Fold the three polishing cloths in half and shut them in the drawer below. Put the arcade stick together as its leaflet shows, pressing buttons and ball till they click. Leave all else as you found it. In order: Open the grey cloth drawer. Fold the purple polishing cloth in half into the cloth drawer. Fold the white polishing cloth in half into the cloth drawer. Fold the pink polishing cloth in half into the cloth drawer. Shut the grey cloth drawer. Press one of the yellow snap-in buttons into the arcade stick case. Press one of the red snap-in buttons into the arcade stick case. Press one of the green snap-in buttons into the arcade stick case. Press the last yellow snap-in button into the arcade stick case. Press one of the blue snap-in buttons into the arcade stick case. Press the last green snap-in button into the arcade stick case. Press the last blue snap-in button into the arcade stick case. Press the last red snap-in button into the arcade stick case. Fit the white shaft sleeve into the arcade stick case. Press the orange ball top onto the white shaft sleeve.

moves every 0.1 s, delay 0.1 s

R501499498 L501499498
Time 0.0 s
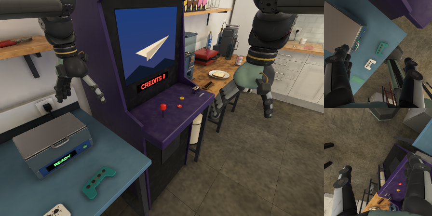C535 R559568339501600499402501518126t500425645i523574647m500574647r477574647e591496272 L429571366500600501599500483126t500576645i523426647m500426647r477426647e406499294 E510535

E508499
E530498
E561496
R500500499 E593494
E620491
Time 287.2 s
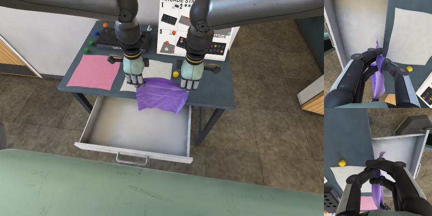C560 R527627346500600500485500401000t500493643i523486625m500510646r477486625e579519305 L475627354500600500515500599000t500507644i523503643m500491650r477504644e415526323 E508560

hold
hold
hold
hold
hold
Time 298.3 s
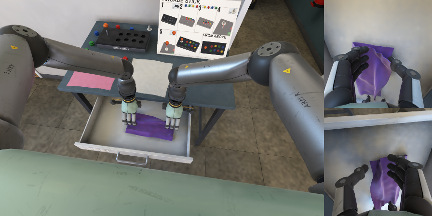C560 R514684332497599483485483403045t500467645i523530647m500530646r477530646e563563312 L462683340498599483515517597044t500532645i523470647m500470647r477469647e416562325 E508560

hold
R501498500502500500500 L501499500502500500500
R501497503504500499500 L501497503504500500500
R501496504504500499500 L501496504504500499500
R501496505505500499500 L502496504505500499500
R502497505506500500500 L502497505505500499500e495503498
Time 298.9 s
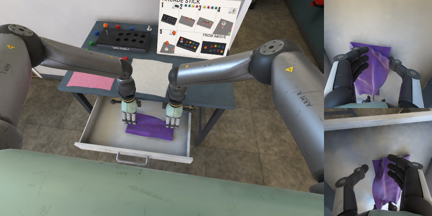C560 R514683334498599488485488402045t500467645i523530646m500530646r477530646e564562312 L462683341498599488515512598044t500532645i523470647m500470647r477469647e414561325 E508560

R502496505505500500500 L502496505505500499500e493505497
R501494504504500499500 L501495504505500500500e493502497
R500492503504500499500 L501492503505500500500
R501490501503500500500 L501489501
R502486500502500500500 L501486500502500499500
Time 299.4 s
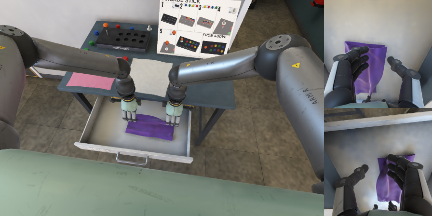C560 R515679337500600497485497401045t500467645i523530646m500530646r477530646e565559312 L463679344499600497515503599044t500532645i523470647m500470647r477469647e410561323 E508560

R501485499 L501485499
R500485498501500500500 L500484499501500500500
R500484499 L500484499
R501484499501500500500 L501484499501500500500
R501485499e500488501 L501486499
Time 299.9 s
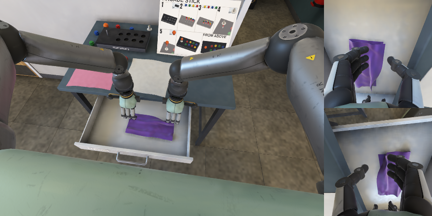C560 R515671337499600499485499401045t500467645i523530646m500530646r477530646e568554313 L463671345500600499515501599044t500532645i523470647m500470647r477469647e407556322 E508560

R501488499501500500500 L501488499501500500500
R501492498501500500500 L500492499
L500496499
hold
hold
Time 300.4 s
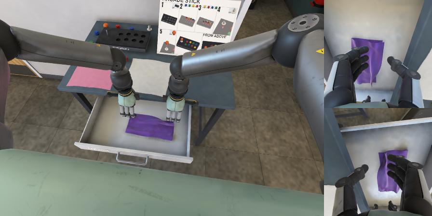C560 R515667337500600500485500401045t500467645i523530646m500530646r477530646e569549313 L463667345501600500515500599044t500532645i523470647m500470647r477469647e405554322 E508560

R500502497498500500500
R499504496497500500500
R499506495496500501500
R500506495495500501500
R500507495494500501500
R499507495495500501500
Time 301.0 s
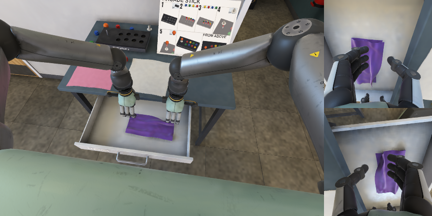C560 R514670335499600494485494401045t500467645i523530646m500530646r477530646e568552313 L463667345501600500515500599044t500532645i523470647m500470647r477469647e405554322 E508560

R499506494495500501500
R499506494495500501500
R499507495495500501500
R499507495495500501500
R499507494495500501500
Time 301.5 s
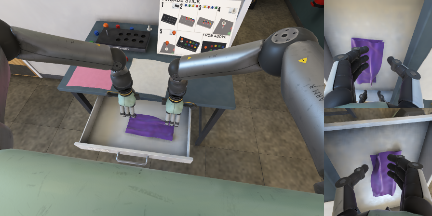C560 R513675332497598483485482403045t500467645i523530646m500530646r477530646e565557313 L463667345501600500515500599044t500532645i523470647m500470647r477469647e405554322 E508560

R499507494495500501500
R499509494
R500511494498500500500
R500511491499500500500
R499508489
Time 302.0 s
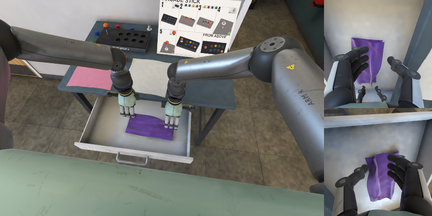C560 R513679330496597476485476404045t500467645i523530646m500530646r477530646e563561312 L463667345501600500515500599044t500532645i523470647m500470647r477469647e405554322 E508560

R499505487
R499503485
R499503486
R499504488
R500504491
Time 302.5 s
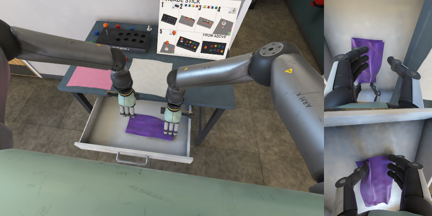C560 R512683323496597476485476404045t500467645i523530646m500530646r477530646e564564312 L463667345501600500515500599044t500532645i523470647m500470647r477469647e405554322 E508560

R500503494
hold
hold
hold
R501500498
R501501497
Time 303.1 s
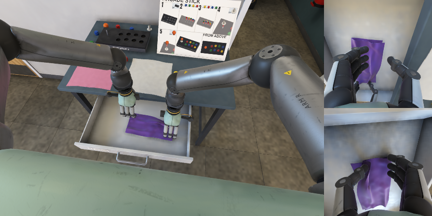C560 R511684321496597476485476404045t500467645i523530646m500530646r477530646e565565311 L463667345501600500515500599044t500532645i523470647m500470647r477469647e405554322 E508560

R500502497
R500501497
hold
R501501498
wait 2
R501501502
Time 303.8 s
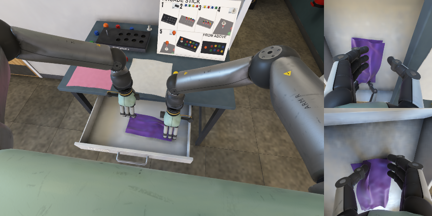C560 R511685320496597476485476404045t500468645i523530646m500530646r477530646e565565311 L463667345501600500515500599044t500532645i523470647m500470647r477469647e405554322 E508560

R501501505
R502501506
R502501505
R502501506
R502501507
